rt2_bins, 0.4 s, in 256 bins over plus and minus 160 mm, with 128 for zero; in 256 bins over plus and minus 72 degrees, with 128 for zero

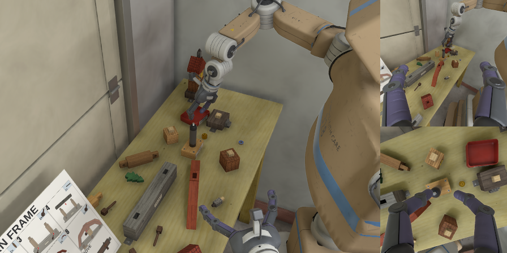R 431 -389 169, 27 -18 -95, -63 -77 -3, 37, tips 0 -27 146, 0 26 146. L 313 178 388, 25 -94 -22, -95 -28 12, 126, tips 0 75 146, 0 -74 147. Base. Camera 385 702 1035, 5 -76 -65, -100 -9 3

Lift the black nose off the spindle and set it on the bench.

0 133 138 97 127 129 130 179 128 128 128 128 128 128 127 128 128 128 128 128 0 128 128 128 128 128 128 128 128 128
